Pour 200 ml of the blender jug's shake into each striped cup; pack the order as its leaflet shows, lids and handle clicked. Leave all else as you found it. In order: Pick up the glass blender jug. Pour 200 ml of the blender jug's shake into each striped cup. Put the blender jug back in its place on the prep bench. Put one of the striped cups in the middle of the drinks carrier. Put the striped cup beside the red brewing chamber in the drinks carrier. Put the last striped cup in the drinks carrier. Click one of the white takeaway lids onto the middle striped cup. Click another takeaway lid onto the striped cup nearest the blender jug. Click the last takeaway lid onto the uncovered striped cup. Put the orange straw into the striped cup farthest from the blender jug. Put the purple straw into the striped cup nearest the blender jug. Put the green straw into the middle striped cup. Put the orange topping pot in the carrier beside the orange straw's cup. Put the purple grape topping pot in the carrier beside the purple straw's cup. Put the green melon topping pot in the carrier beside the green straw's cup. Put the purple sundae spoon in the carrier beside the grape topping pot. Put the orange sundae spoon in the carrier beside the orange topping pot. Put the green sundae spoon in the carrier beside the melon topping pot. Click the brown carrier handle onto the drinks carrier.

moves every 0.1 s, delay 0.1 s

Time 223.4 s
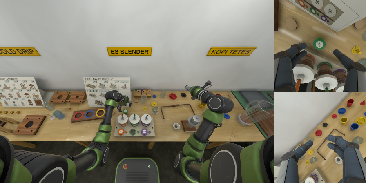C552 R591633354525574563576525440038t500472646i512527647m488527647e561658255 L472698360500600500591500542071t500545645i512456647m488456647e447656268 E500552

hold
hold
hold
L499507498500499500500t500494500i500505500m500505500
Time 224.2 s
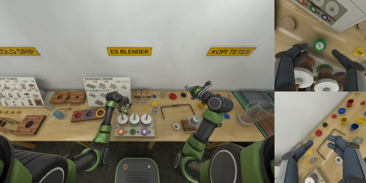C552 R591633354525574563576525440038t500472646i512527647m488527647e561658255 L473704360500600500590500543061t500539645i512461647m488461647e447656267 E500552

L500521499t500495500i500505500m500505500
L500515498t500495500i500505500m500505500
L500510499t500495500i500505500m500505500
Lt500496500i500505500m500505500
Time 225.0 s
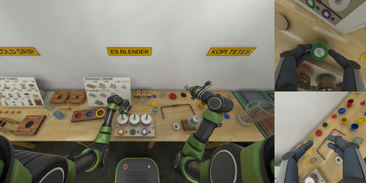C552 R591633354525574563576525440038t500472646i512527647m488527647e561658255 L473712360500600500590500543039t500529645i512472647m488472647e447656267 E500552

Lt500496500i500505500m500505500
Lt500501500i500501500m500502500
Lt500497499i500503499m500502499
Lt500494498i500505498m500504498
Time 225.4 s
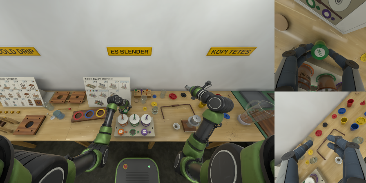C552 R591633354525574563576525440038t500472646i512527647m488527647e561658255 L472712360500600500590500543036t500528645i512475647m488475647e447656267 E500552

L500496500t500490497i500506498m500506498
L500482500t500491498
L500465499i500506499
L502448496499500501500m500506499
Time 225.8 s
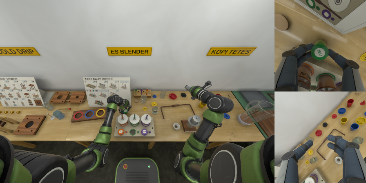C552 R591633354525574563576525440038t500472646i512527647m488527647e561658255 L473709360500600500590500543032t500525644i512475646m488475646e447656267 E500552

L503437492498500502500
L508431486498500503500i500507498
L512431479
L517436468501501499500
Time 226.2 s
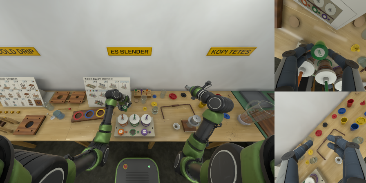C552 R591633354525573563576525440038t500472646i512527647m488527647e561658255 L474688357498600498590503543032t500525645i512475647m488475646e448655268 E500552

L520444457504503495500
L518456444504505493500
L515469435503507494500
L511487429499508497500
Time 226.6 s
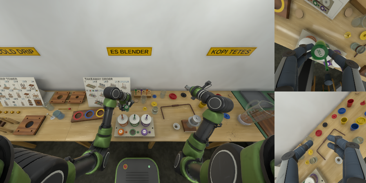C552 R591633354525574563576525440038t500472646i512527647m488527647e561658255 L481670342503600503592496540032t500525645i512476646m488475646e447658258 E500552

L511504430497508499500
L513527439496507501500
L515546453497506502500
L516560469498504503500
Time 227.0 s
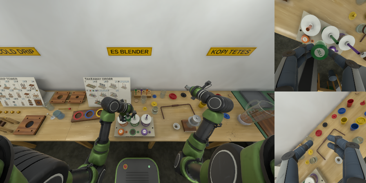C552 R591633354525574563576525440038t500472646i512527647m488527647e561658255 L485672320504600500595496531032t500525645i512476646m488475646e443659240 E500552

L514563481500503503500
L511555490501503502500
L508542495
L504524497
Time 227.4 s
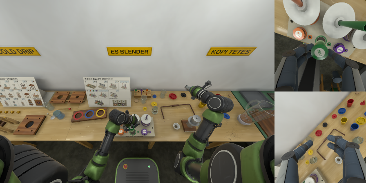C552 R591633354525574563576525440038t500472646i512527647m488527647e561658256 L490693314500600500596500527032t500525645i512476646m488475646e439658232 E500552

L502510498500500500500
L500502499
hold
hold
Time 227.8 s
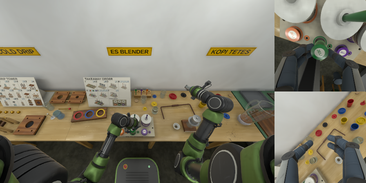C552 R591633354525574563576525440038t500472646i512527647m488527647e561658255 L491697314500600500596500527032t500525645i512476646m488475646e439658232 E500552

hold
hold
L499503499
L500507500501501500500
